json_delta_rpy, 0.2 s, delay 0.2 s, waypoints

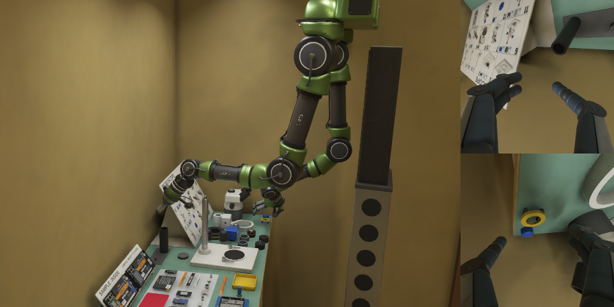R 351 -342 831, 45 -51 -74, 84 52 15, 101, tips 0 -60 146, 12 59 147, -12 59 146. L 644 130 986, 56 -51 -65, 26 85 -45, 48, tips 0 33 145, 12 -32 147, -12 -32 146. Base. Camera -105 1579 1591, 31 -92 -23, -95 -32 3

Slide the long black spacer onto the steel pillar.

{"right": {"position": {"x": 0.8, "y": 0.4, "z": 0.1}, "rotation": {"roll": 0.1, "pitch": 0.1, "yaw": 0.1}, "thumb": {"thumb_x": 0.0, "thumb_y": -0.2, "thumb_z": 0.0}, "index": {"index_x": 0.0, "index_y": 0.3, "index_z": 0.0}, "middle": {"middle_x": 0.0, "middle_y": -0.3, "middle_z": 0.8}}, "left": {"position": {"x": 3.1, "y": 0.7, "z": -23.3}, "rotation": {"roll": 12.9, "pitch": -4.2, "yaw": -17.6}, "thumb": {"thumb_x": 0.0, "thumb_y": 0.5, "thumb_z": 0.0}, "index": {"index_x": 0.0, "index_y": 0.3, "index_z": -0.1}, "middle": {"middle_x": 0.0, "middle_y": 0.1, "middle_z": 0.1}}, "base": {"forward": 0.6, "left": -0.3, "turn_left": 0.0}}
